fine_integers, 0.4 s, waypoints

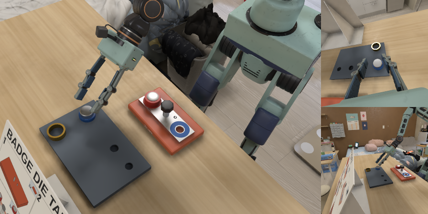R 539 -224 81, 76 -1 -65, -3 -100 -1, 52. Camera 862 232 751, -51 -36 -78, -65 75 8
53923,-22393,8133,-28514,447,-13153,5189

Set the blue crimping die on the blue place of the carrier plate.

54357,-22731,7522,-28727,911,-13144,5190
